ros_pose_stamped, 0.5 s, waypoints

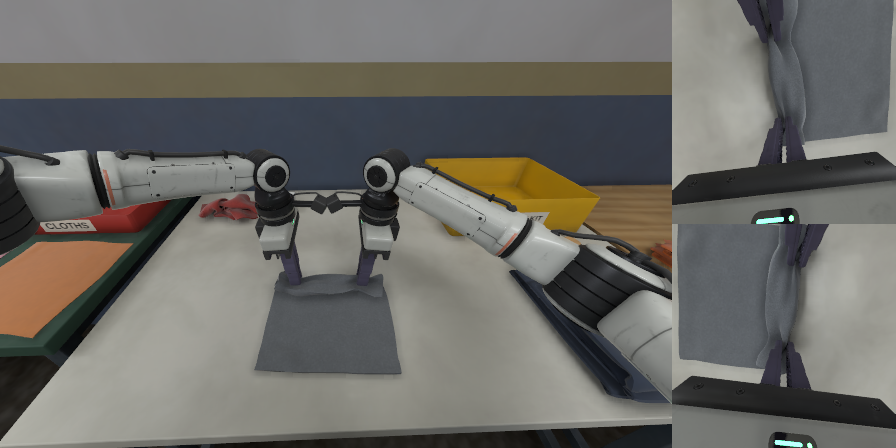R 548 -60 26, 2 9 -100, 100 -1 2, 9. L 549 91 25, 2 -9 -100, -100 1 -2, 7. Base. Head 0 35. Camera 157 0 450, 81 0 -58, 0 -100 0
right_pose: {position: {x: 0.5476, y: -0.0600, z: 0.0258}, orientation: {x: -0.711, y: -0.702, z: -0.039, w: 0.027}}
right_gripper: {position: 0.0088}
left_pose: {position: {x: 0.5489, y: 0.0907, z: 0.0250}, orientation: {x: 0.704, y: -0.709, z: 0.039, w: 0.025}}
left_gripper: {position: 0.0068}
base: {forward: 0.0000, left: 0.0000, turn_left: 0.000}
head: {pan: -0.001, tilt: 0.619}

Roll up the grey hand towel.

right_pose: {position: {x: 0.5415, y: -0.0612, z: 0.0350}, orientation: {x: -0.703, y: -0.702, z: -0.106, w: -0.042}}
right_gripper: {position: 0.0042}
left_pose: {position: {x: 0.5431, y: 0.0918, z: 0.0345}, orientation: {x: 0.697, y: -0.708, z: 0.106, w: -0.043}}
left_gripper: {position: 0.0076}
base: {forward: 0.0002, left: 0.0000, turn_left: 0.000}
